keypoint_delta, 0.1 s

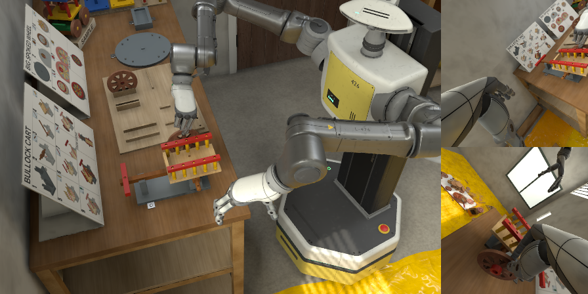R -154 1042 1015, -27 96 -12, 27 -5 -96, 0, tips 17 41 133, 18 58 135, 7 48 67, -11 46 60. L 33 881 591, 0 100 0, 100 0 -5, 104, tips 9 10 133, 25 -112 135, 7 -113 135, -11 -113 131. Base. Camera 1174, -3 74 67, 100 3 0

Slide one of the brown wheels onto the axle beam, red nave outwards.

R500500496499500501502499492t504536481i508465478m500500501r500500500 L500500500 B500500500
